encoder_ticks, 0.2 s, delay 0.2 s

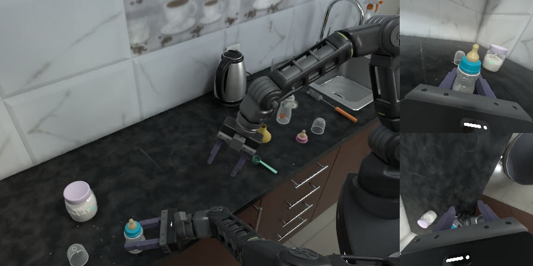R joints -7 14 13 109 148 -47 138, 537 -101 201, 34 9 -94, -92 22 -31, 64. L joints 11 74 32 86 19 -67 123, 777 79 49, 95 18 -26, 19 -98 -1, 51. Torso joints 582. Camera 511 549 898, 11 -74 -66, -99 -15 1
1963,2203,2192,3290,3736,1510,3614,64,2174,2887,2407,3031,2259,1290,3453,51,582

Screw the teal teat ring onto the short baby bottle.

1964,2203,2192,3290,3736,1510,3613,64,2174,2890,2405,3030,2256,1290,3455,40,582
